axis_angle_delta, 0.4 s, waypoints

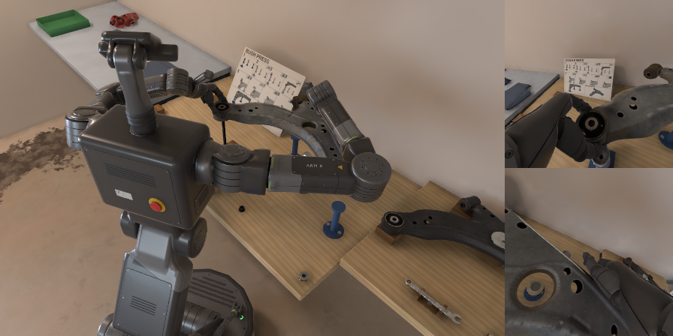R 411 -406 1049, -12 12 -99, 68 -71 -17, 0, tips 65 95 80, 23 80 105, 4 84 111, -14 78 106, -32 69 91. L 432 8 1080, 12 -44 -89, -98 -19 -4, 64, tips 14 -10 125, 23 -90 128, 6 -88 125, -10 -43 56, -22 -41 51. Base. Camera -579 -514 1833, 68 27 -68, 36 -93 -1

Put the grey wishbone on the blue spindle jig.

right position: 0.3 -0.3 0.5; rotation: -0.63 -0.77 0.03 1.4; index: 0.1 -0.2 -0.3; middle: 0.0 0.0 0.0; ring: 0.1 0.0 0.0; little: 0.0 0.1 0.0
left position: 0.2 -0.3 0.1; gripper: 4.8; thumb: 0.3 -2.9 -0.5; index: -0.1 0.8 0.1; middle: 0.0 2.1 -0.5; ring: 0.0 0.0 0.0; little: 0.1 0.0 0.0
base: 0.0 0.0 0.0
